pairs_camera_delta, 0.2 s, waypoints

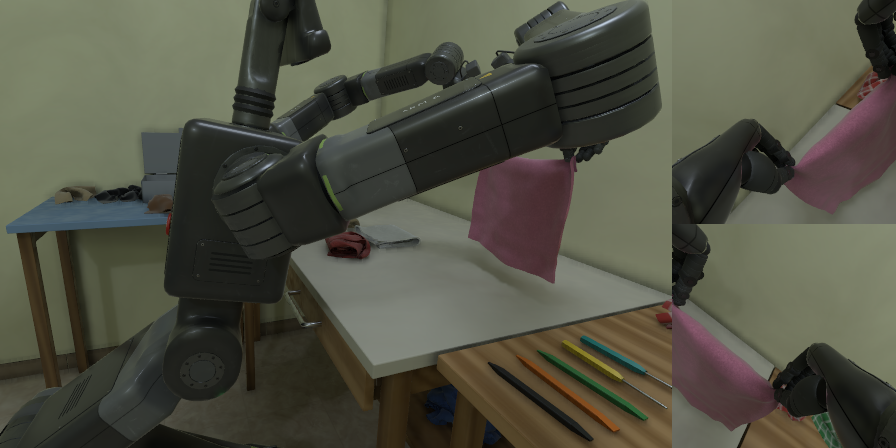R 423 -127 682, 12 94 33, 90 -24 37, 0, tips 15 41 124, 23 52 126, 2 49 126, -12 47 121, -28 49 110. L 367 -178 875, 14 95 27, -99 16 -5, 0, tips 14 -38 124, 22 -49 125, 4 -51 125, -12 -47 121, -28 -49 109. Base. Camera 1139, 4 -96 -26

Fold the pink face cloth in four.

R: position x=+2 y=+1 z=+2 rotation rx=-0.1 ry=+0.0 rz=+0.1 thumb thumb_x=+4 thumb_y=+30 thumb_z=-16 index index_x=-4 index_y=-20 index_z=-9 middle middle_x=+2 middle_y=-10 middle_z=-5 ring ring_x=+0 ring_y=+0 ring_z=+0 little little_x=+0 little_y=+0 little_z=+0 | L: position x=+2 y=+1 z=+2 rotation rx=-0.1 ry=+0.0 rz=+0.1 thumb thumb_x=+6 thumb_y=-32 thumb_z=-16 index index_x=-3 index_y=+19 index_z=-9 middle middle_x=+1 middle_y=+9 middle_z=-5 ring ring_x=+0 ring_y=+0 ring_z=+0 little little_x=+0 little_y=+0 little_z=+0 | base forward=-13 left=-2 turn_left=+0.0
